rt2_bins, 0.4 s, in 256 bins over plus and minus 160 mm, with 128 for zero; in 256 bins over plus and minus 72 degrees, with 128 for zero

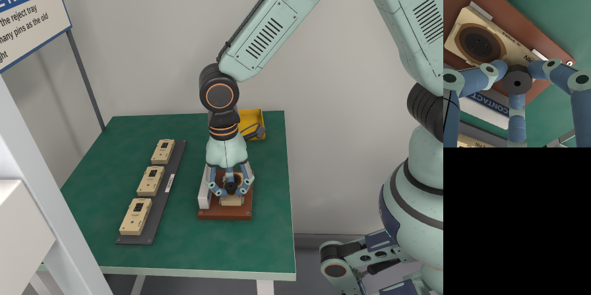R 410 71 850, -1 0 -100, -14 99 0, 23, tips 0 -19 147, 17 11 147, -17 10 146. Base. Camera 309 647 1376, 15 -80 -58, -99 -11 -10

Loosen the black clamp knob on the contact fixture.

0 128 128 128 128 127 220 240 128 128 128 128 128 128 128 128 128 128 128 128
